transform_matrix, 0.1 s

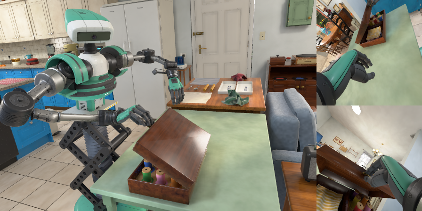R 452 -228 212, 86 -1 -51, 51 0 86, 1, tips 15 35 124, 20 51 125, 5 52 124, -12 53 122, -27 49 109. L 426 173 169, -1 0 -100, -50 87 0, 20, tips 15 -29 125, 21 -65 125, 4 -65 125, -13 -65 122, -27 -67 109. Base. Camera 810 -987 564, -37 87 -32, 93 36 -9
right matrix: 0.007 0.509 0.861 0.452 1.000 -0.002 -0.007 -0.228 -0.002 0.861 -0.509 0.212; gripper: 0.001; thumb: 0.015 0.035 0.124; index: 0.020 0.051 0.125; middle: 0.005 0.052 0.124; ring: -0.012 0.053 0.122; little: -0.027 0.049 0.109
left matrix: -0.867 -0.498 -0.005 0.426 -0.498 0.867 0.000 0.173 0.005 0.003 -1.000 0.169; gripper: 0.020; thumb: 0.015 -0.029 0.125; index: 0.021 -0.065 0.125; middle: 0.004 -0.065 0.125; ring: -0.013 -0.065 0.122; little: -0.027 -0.067 0.109
base: 0.000 0.000 0.000

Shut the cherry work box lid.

right matrix: 0.013 0.463 0.886 0.444 1.000 -0.005 -0.013 -0.229 -0.002 0.886 -0.463 0.196; gripper: 0.000; thumb: 0.015 0.051 0.119; index: 0.020 0.042 0.122; middle: 0.004 0.049 0.123; ring: -0.012 0.052 0.121
left matrix: -0.867 -0.498 -0.006 0.426 -0.498 0.867 0.001 0.172 0.005 0.003 -1.000 0.168; gripper: 0.021; ring: -0.013 -0.065 0.121
